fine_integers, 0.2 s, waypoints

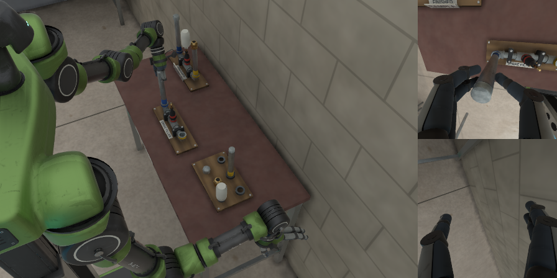R 581 -236 947, 55 -11 -83, 82 -13 56, 126, tips 0 -75 146, 12 74 147, -12 74 147. L 498 691 987, 1 19 -98, -3 -98 -19, 23, tips 0 22 144, 12 -19 146, -12 -18 146. Base. Camera 154 -593 2129, 26 58 -78, 90 -43 -1
58149,-23555,94744,20043,17088,5016,12610,0,-7485,14559,1152,7367,14673,-1152,7367,14673,49756,69143,98658,-29485,496,-63,2310,0,2168,14418,1151,-1934,14613,-1152,-1771,14568,0,0,0

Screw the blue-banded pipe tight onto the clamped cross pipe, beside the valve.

58163,-23539,94744,20038,17091,5001,12610,0,-7483,14560,1152,7360,14675,-1151,7360,14675,49713,69136,98650,-28227,-9196,839,1957,0,1819,14318,1152,-1870,14599,-1152,-1760,14559,14,12,-1
